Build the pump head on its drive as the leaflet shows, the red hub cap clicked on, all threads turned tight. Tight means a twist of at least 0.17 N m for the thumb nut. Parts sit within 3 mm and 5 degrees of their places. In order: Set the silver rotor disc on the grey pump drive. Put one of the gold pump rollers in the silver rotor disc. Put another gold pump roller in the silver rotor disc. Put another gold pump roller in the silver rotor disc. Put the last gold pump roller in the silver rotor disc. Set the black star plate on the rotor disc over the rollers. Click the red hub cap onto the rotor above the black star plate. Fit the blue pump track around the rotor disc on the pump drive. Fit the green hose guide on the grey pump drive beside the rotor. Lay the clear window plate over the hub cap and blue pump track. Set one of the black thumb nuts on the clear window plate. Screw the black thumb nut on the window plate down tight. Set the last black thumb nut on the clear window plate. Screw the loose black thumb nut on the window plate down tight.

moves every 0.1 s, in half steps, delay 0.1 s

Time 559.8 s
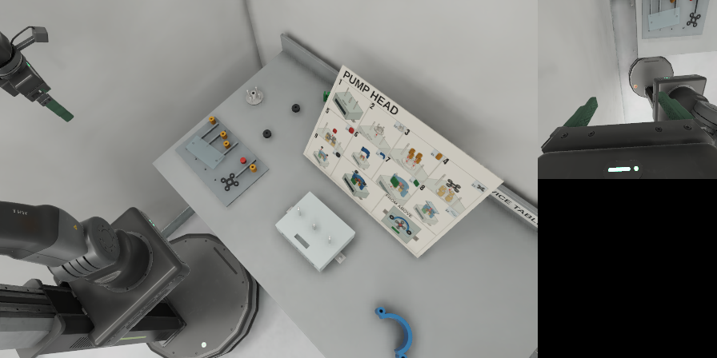C566 R350651370500600500569500428110e368571282

hold
R510496503
R524494511500502500494
R546508523500504500500
R565532534500506500492
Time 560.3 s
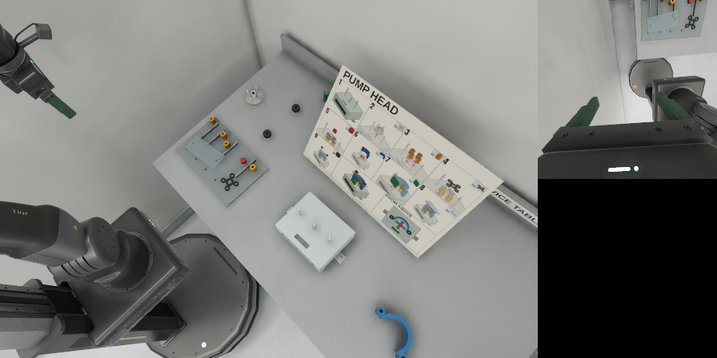C566 R353650372500600500569500427104e368571283

R578550540500510500500
R584556543500510500493
R584556543501510498500
R584556541501510498492
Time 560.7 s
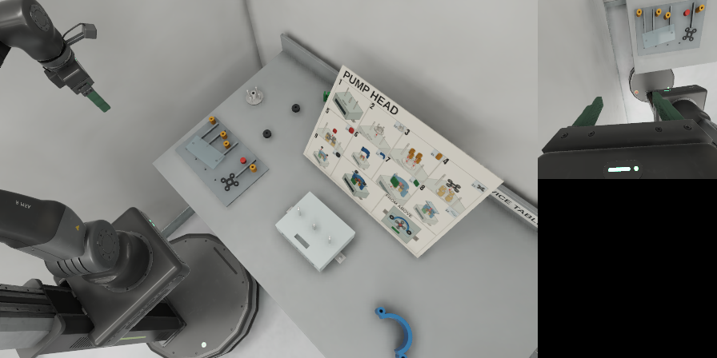C566 R370661381499600499564500423090e365570292

R584556541501510498500
R586556544502510499493
R586556544502510501500
R584556541500510500492
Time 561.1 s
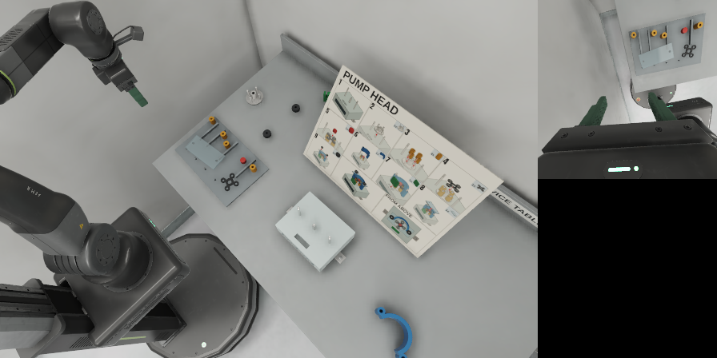C566 R388673390500600500558500418075e366572308

R584556541501510498500
R584556541501510498493
R584556543501510498500
R582556543502510499492
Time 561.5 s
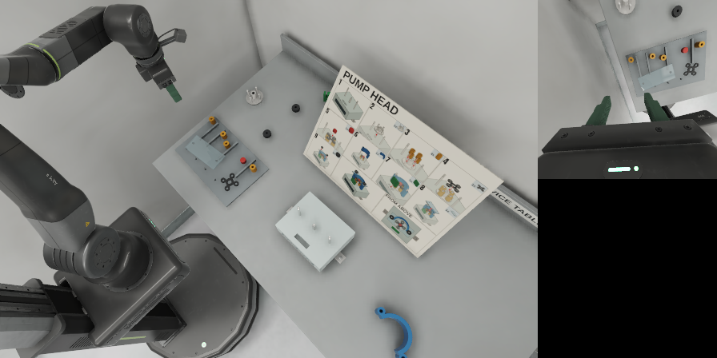C566 R407686400499600499551500414060e373577326

R582554541502510499500
R582554541501510498493
R582556541501510498500
R582556541502510501492
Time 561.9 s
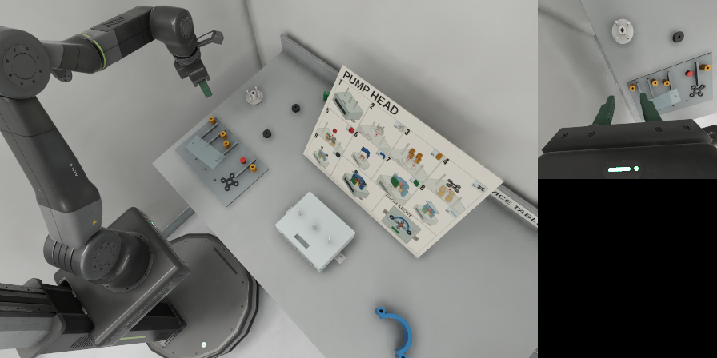C566 R425698409500600499545499411045e383586342

R582554541502510501500
R580552540501510498500
R572548534501508498500
R559542528501508498500
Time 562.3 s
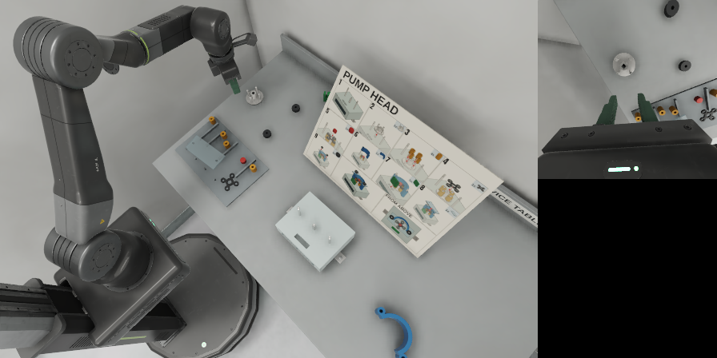C566 R442710418500600499538499407037e395598356

R542538520
R528536512502504499497
R515526506
R504514501
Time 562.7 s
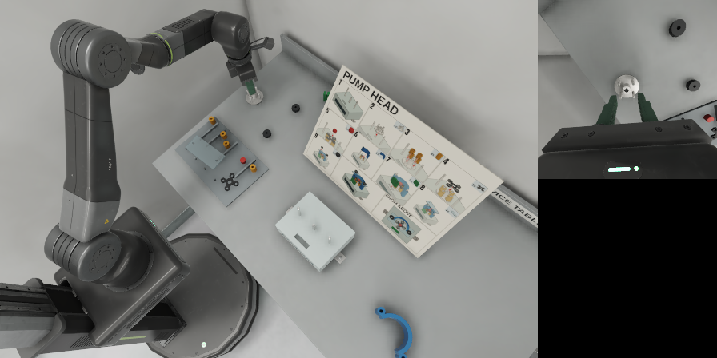C566 R451719423500600500534500406037e402607362

R498504499500500500500
hold
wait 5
R499496496
hold
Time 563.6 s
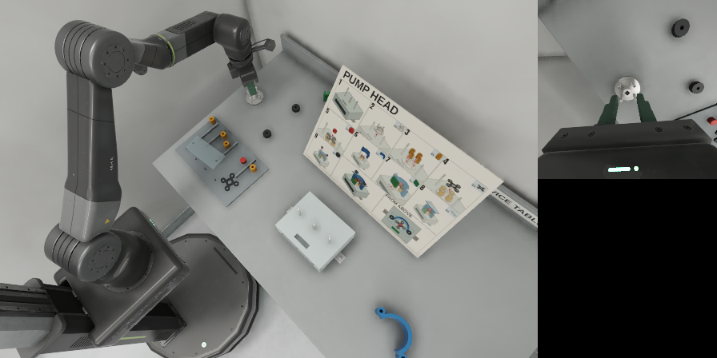C566 R451720423500600500534500406034e403609363

hold
R501502498
R501516498
R503534497
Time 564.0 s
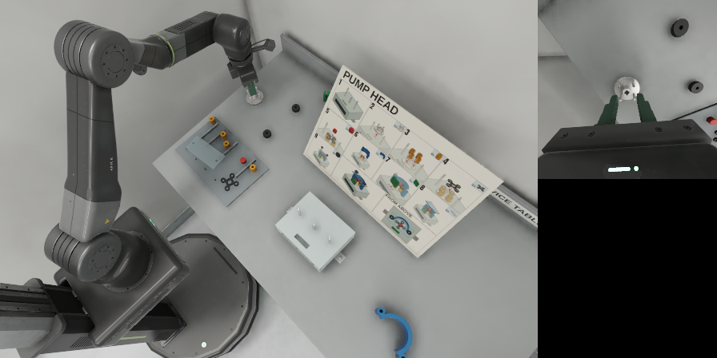C566 R451720423500600500534500406034e403609363

R502542499
R501536498
R499520498
hold
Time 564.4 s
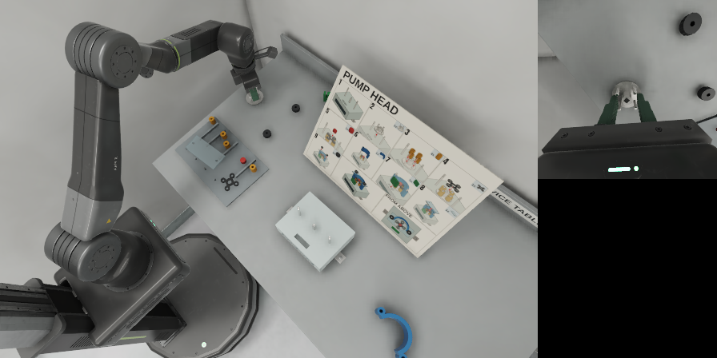C566 R451728423500600500534500406034e405613366

hold
R499498498500500500467
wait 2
R501498498
hold
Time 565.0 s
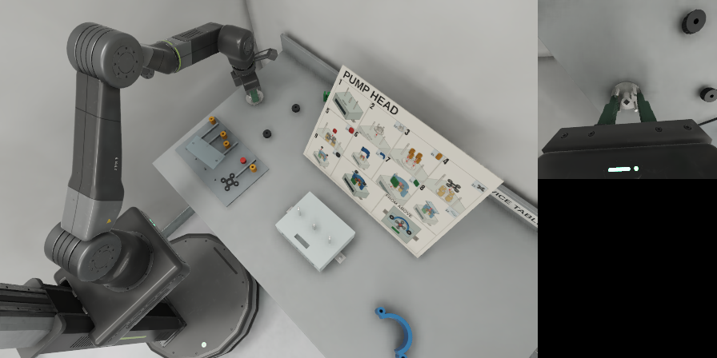C566 R451729423500600500534500406034e405613366

hold
hold
hold
R503478488
R509460475500502500500
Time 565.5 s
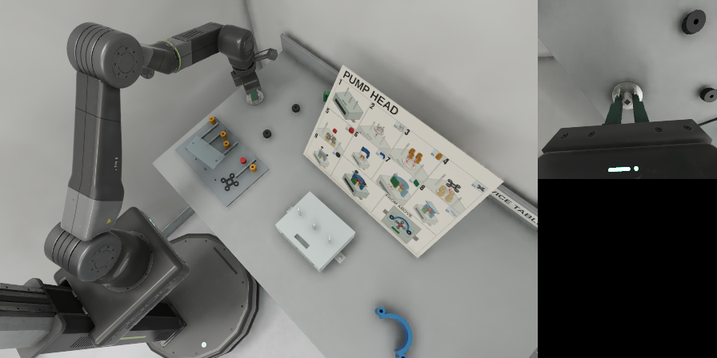C566 R451729423500600500534500406018e405613366

R518454449500504500500
R529460425500508500500
R535462408500508500500
R539466401500508500500
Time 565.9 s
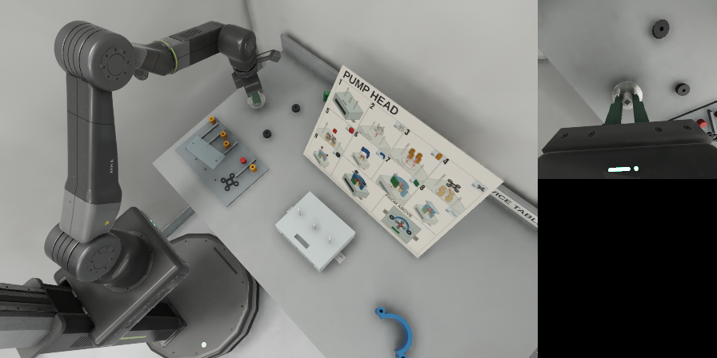C566 R455721413500600500531500405018e405605359

R540466399500508500500
R538466398500510500500
R538466398500510500500
R538468398498508499500
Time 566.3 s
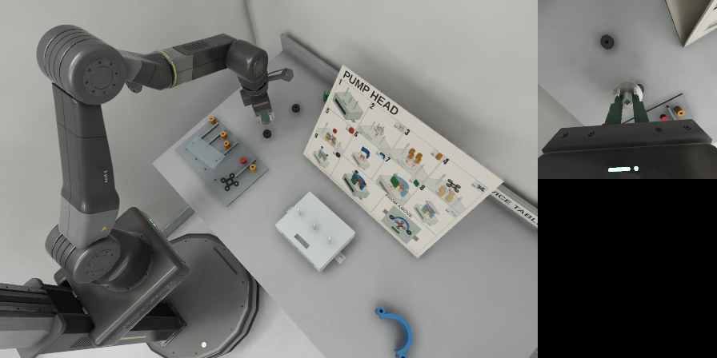C566 R463715394500600500526500403018e408596345

R538468398498508499500
R538466398500508500500
R538466398500508500500
R537468400498510499500
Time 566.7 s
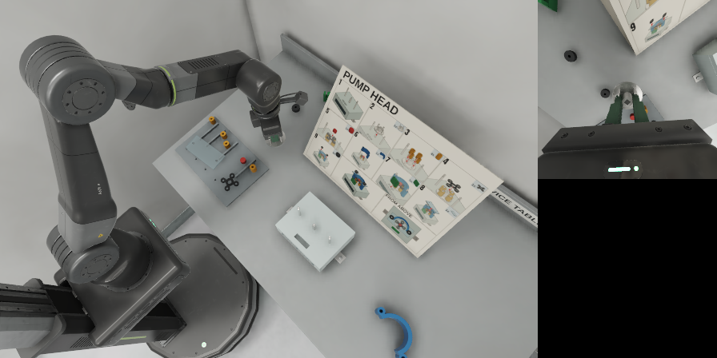C566 R473707369500600501519501402018e411590332

R539468401498510499500
R537466400500508500500
R537466400500508500500
R537466400498508499500
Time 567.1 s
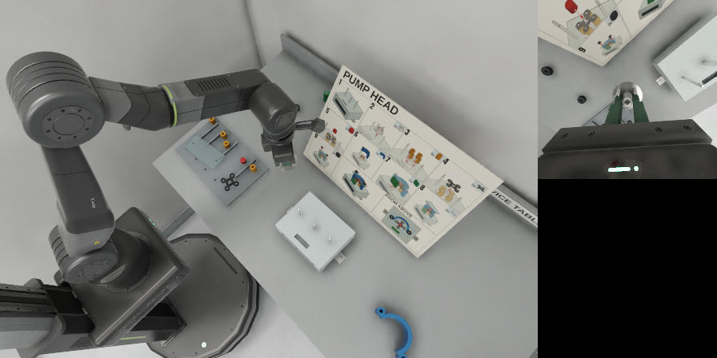C566 R480701350500600500513500401018e412586320

R537466400498508499500
R537468402500508500500
R536476406500508500500
R531488415499508498500
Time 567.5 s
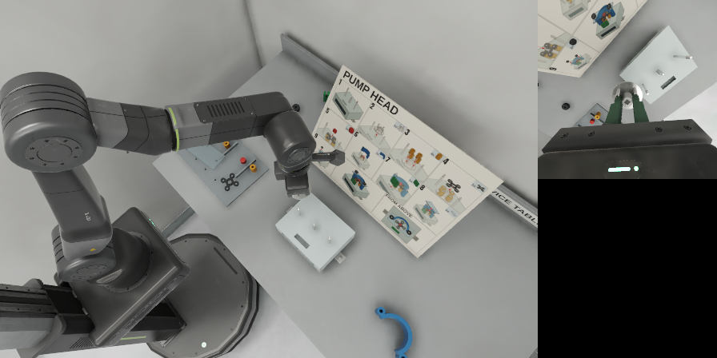C566 R490694325499600500506500400018e414584310

R525506430498506499500
R518522447498506499500
R511538468
R502544484500504500500
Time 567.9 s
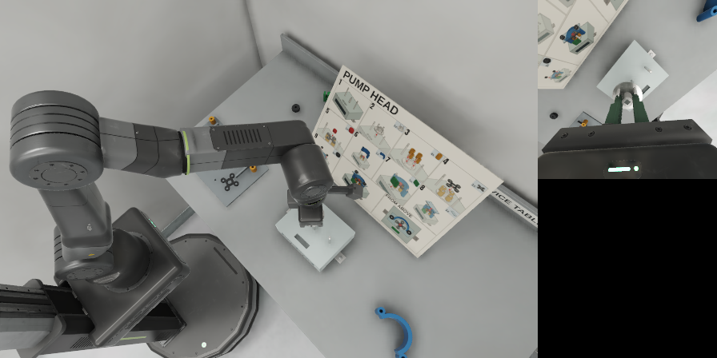C566 R496695310500600500501500400018e419585305

R500530494
R499514498
hold
R496498501
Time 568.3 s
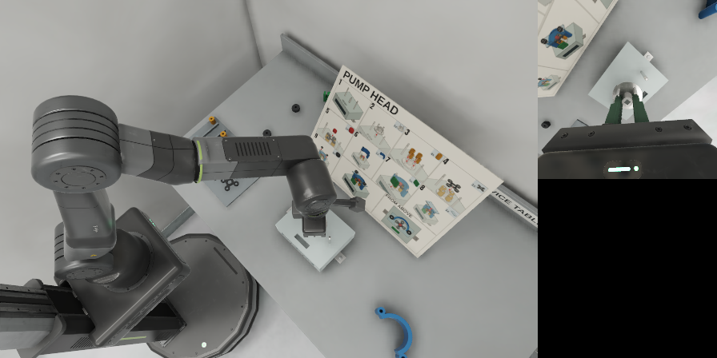C566 R497702307499600500499500400018e423588305

hold
hold
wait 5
R495496503
hold
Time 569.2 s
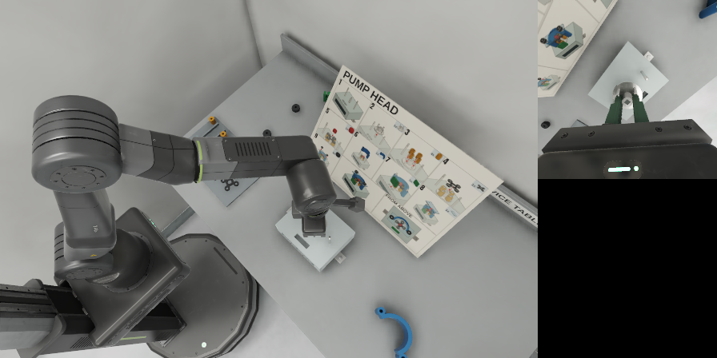C566 R497702308499600500499500400018e423588305

hold
R496498499
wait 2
R496502499
R494510500
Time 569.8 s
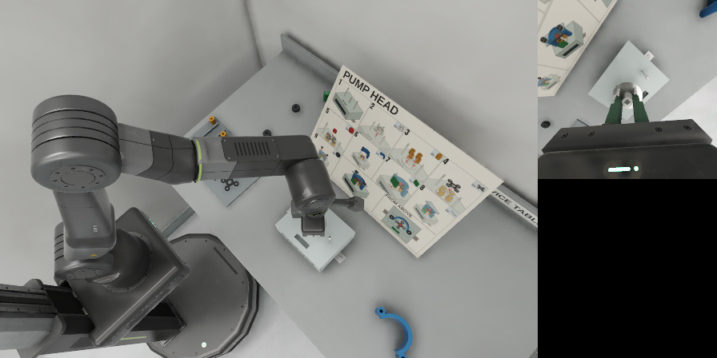C566 R497702308499600500499500400018e423588305

R494514500
R496514499
R498522499
R498530499
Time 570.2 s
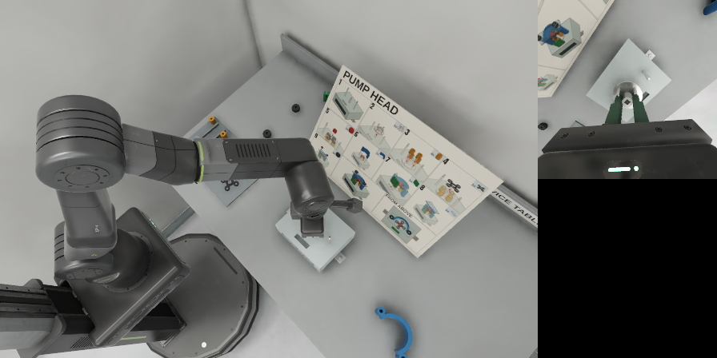C566 R496705308500600500499500400018e424589305

R498534501
R496532499
R496522499
R498510499
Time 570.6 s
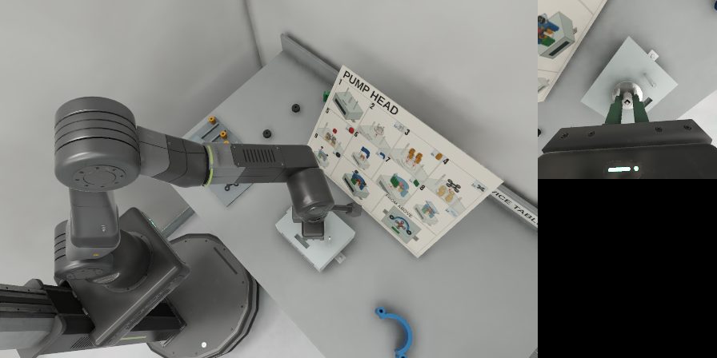C566 R496713308499600500499500400018e428592306

hold
hold
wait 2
R496500501501500498510
hold
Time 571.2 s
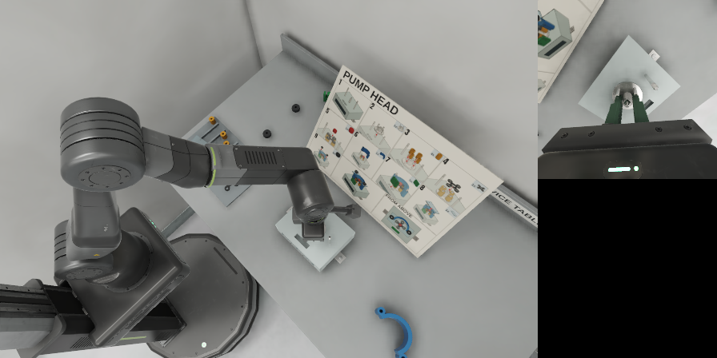C566 R496714308500600500499500400018e429592306

hold
R498498499
hold
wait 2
R498472499
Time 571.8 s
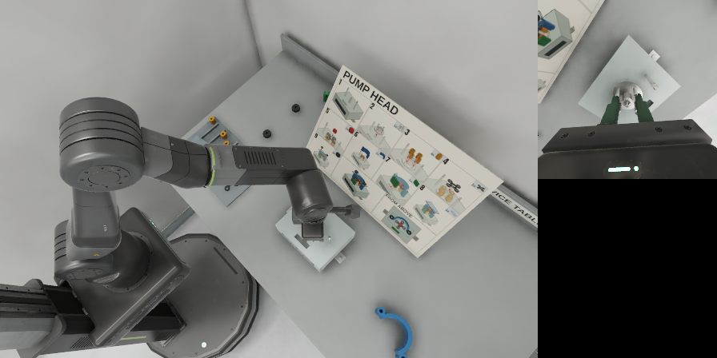C566 R496714308500600500499500400028e428592306

R495444503500502500500
R486424513500510500500
R474424526500520500500
R456446546500526500500
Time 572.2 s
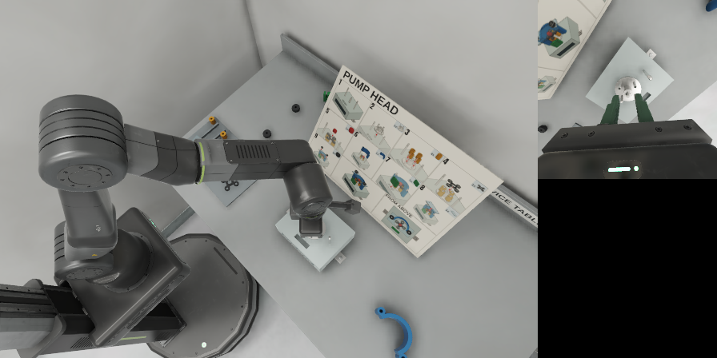C566 R496707308500600500497500400028e423588305

R439478564500530500503
R432506575500532500500
R432524577500532500500
R432534575500532500500
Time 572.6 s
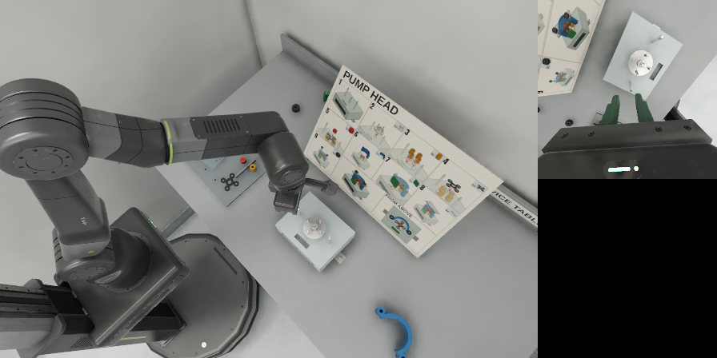C566 R486698320500600500477500403028e412583309

R433536573502532501500
R433538573502532501500
R433540571500532500500
R436538570500530500500
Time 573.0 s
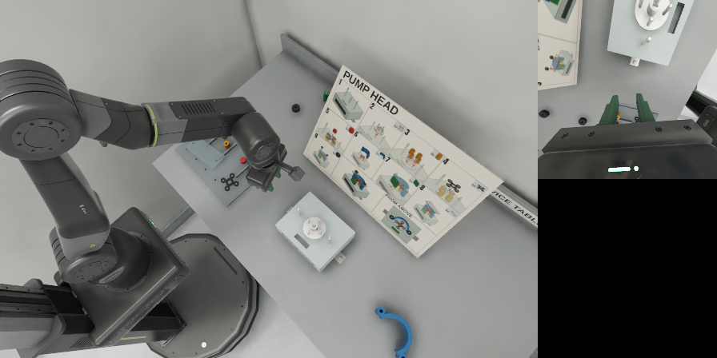C566 R470707338500600500451500413031e407582317

R441536567502528501503
R450532555502524501500
R459530543502520501500
R471528530502516501500
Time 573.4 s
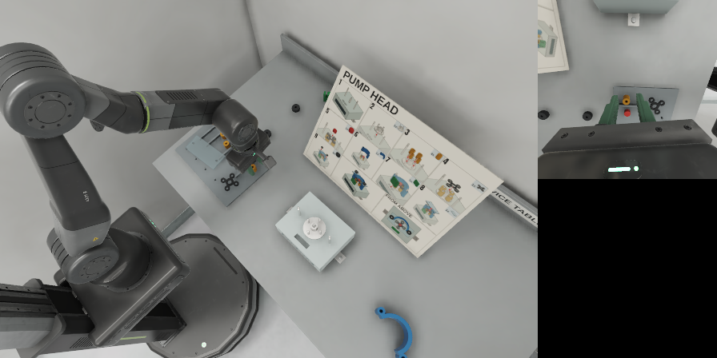C566 R457715352500600499434500425034e405584326

R483528518500510500500
R492520506500504500500
R496510499
R499502498
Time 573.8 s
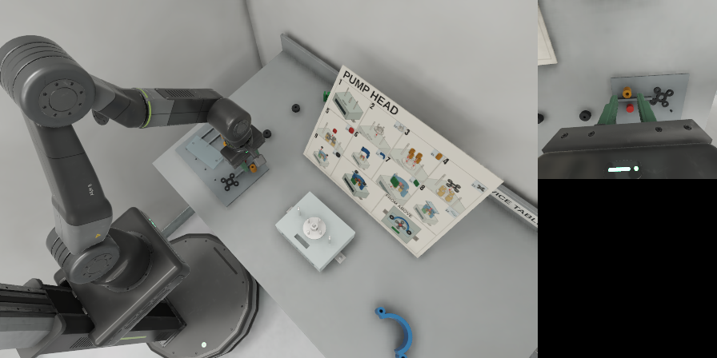C566 R453721357500600499428500430034e405587331

hold
hold
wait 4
R501500498
hold
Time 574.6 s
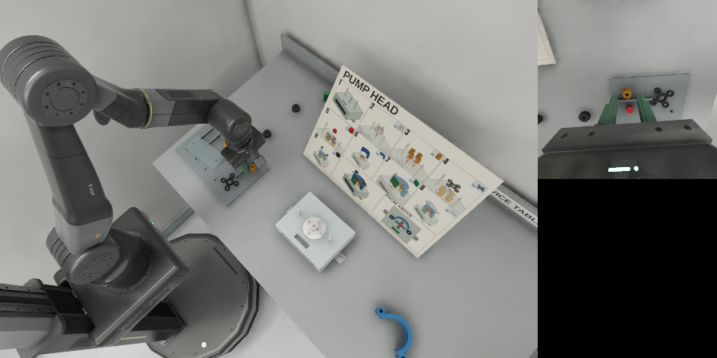C566 R453721357500600500428500430034e406587331

hold
R499498498
hold
R499500498
R498512499
R498526499
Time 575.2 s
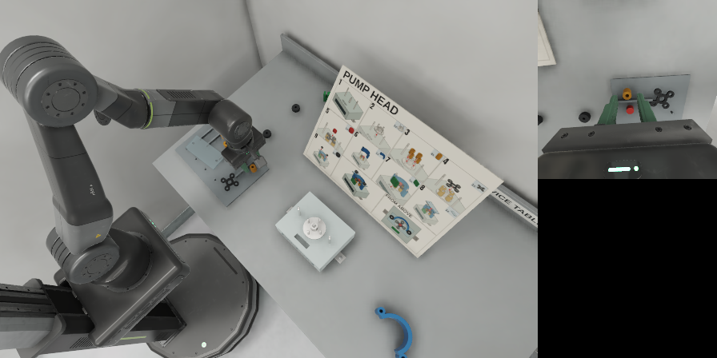C566 R453722357500600500428500430034e406587331

R498532499
R498528499
R498516499
hold
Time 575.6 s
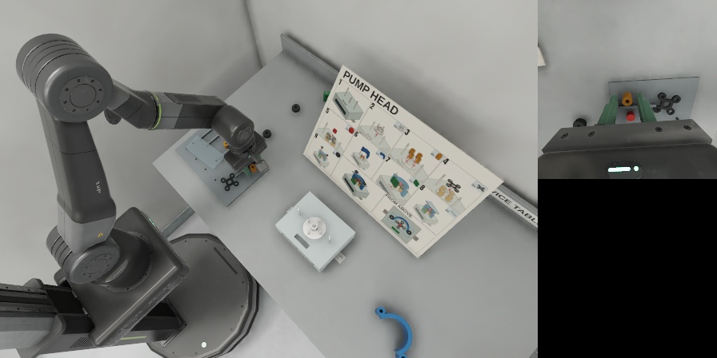C566 R453728357500600500428500430034e409590335

hold
R499498498500500500466
hold
hold
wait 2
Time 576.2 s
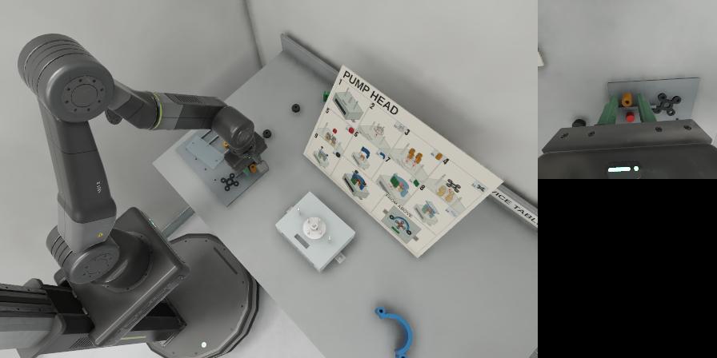C566 R453728357500600500428500430027e409591335

hold
hold
hold
R501474498
R503446497
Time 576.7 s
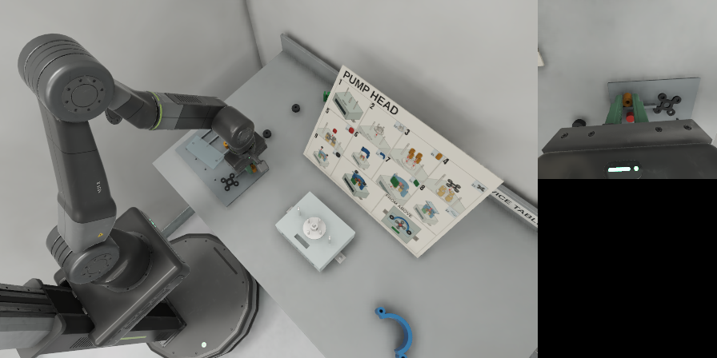C566 R453728357500600499428500430017e409591335

R510424484
R522416471
R537420456
R548434445
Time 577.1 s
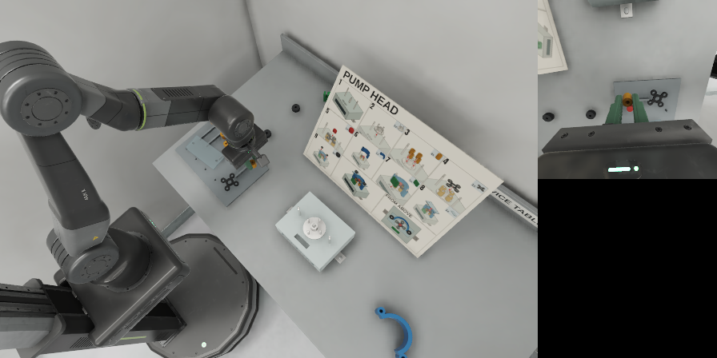C566 R456714354500600500428500430017e403584326

R557448435
R561460427
R563468426
R564474424
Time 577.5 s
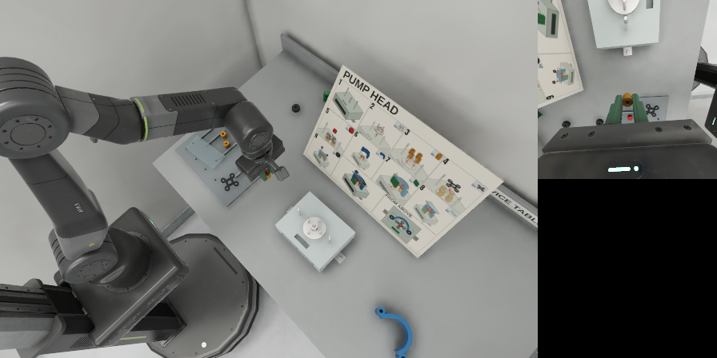C566 R470701338500600500428500430017e404581316

R564476424
R564476424
R564476424
R563480426
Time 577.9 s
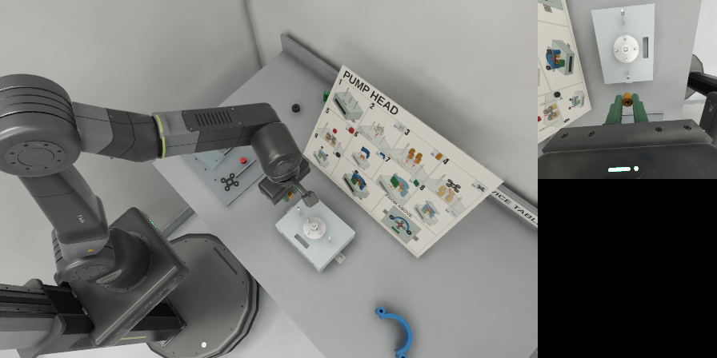C566 R482696324500600500428500430017e410582309

R557490433
R551500441
R540516453
R528530464
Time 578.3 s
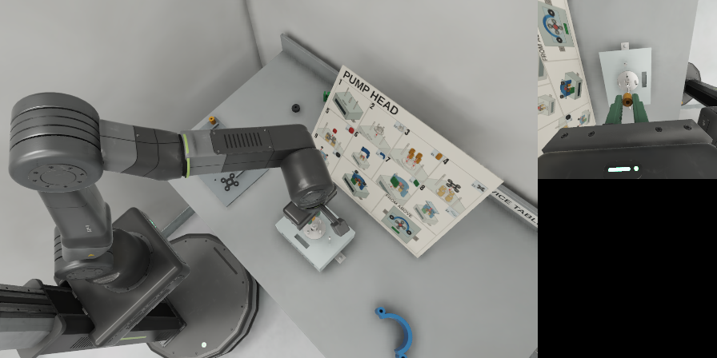C566 R497695308500600500428500430017e418585304

R516540479
R507542489
R501528496
R498512499
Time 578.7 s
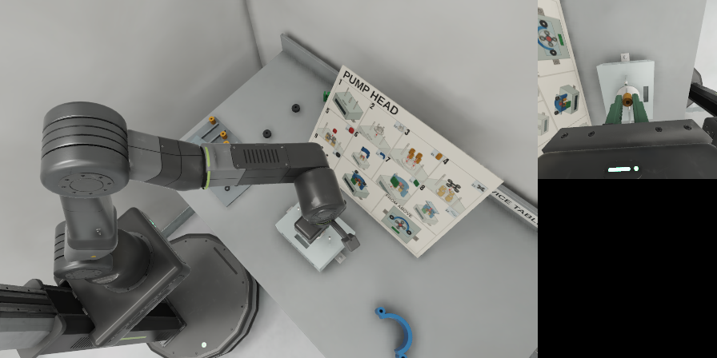C566 R501702303500600500428500430017e425589303

hold
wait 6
R496498501
hold
hold
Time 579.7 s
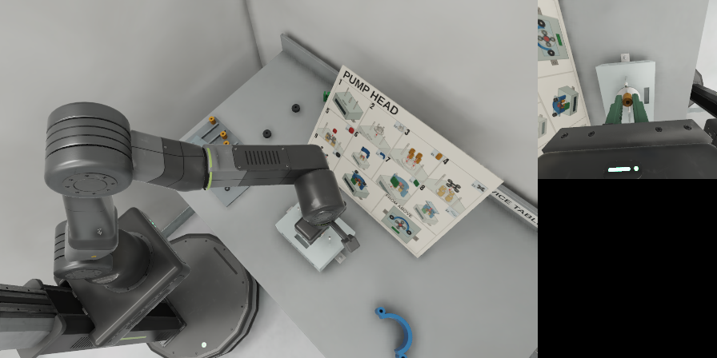C566 R501704303500600500428500430017e426590303

hold
R498504501
R498512501
R496516501
R496516501
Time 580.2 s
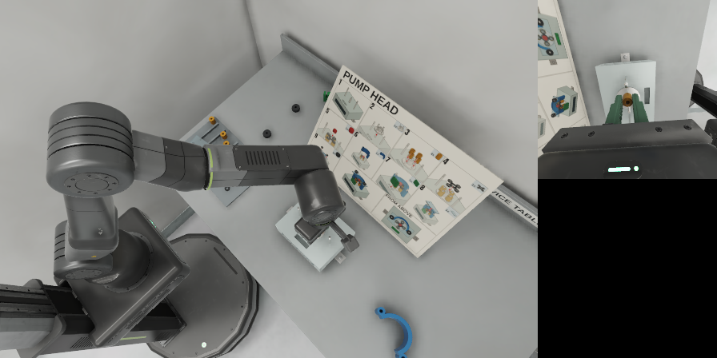C566 R501705304500600500428500430017e427590304

R498526501
R498536499
R498528499
R496512499
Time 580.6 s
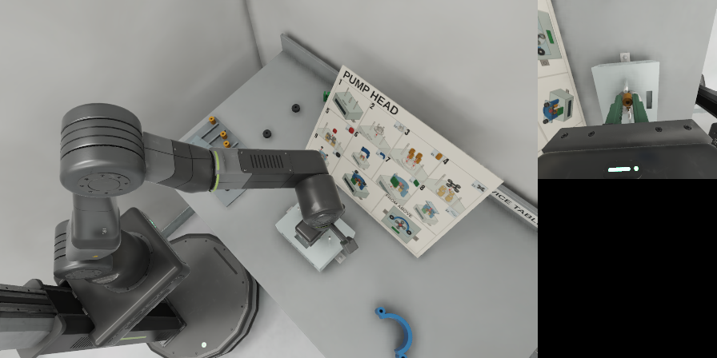C566 R500712304500600500428500430017e430593304

hold
hold
hold
R498498501500500500510
